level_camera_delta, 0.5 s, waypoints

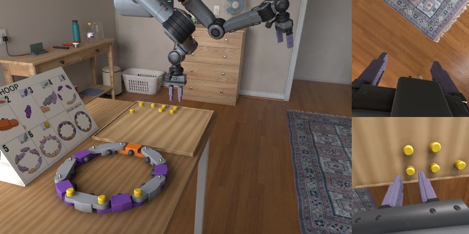R 10 493 1365, 0 100 0, -97 0 23, 34. L 590 246 1590, 31 94 16, 18 11 -98, 94. Base. Camera 561, 1 40 92, 100 -2 0

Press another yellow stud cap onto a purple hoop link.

R500516499500500500500 L500500500 B500500500
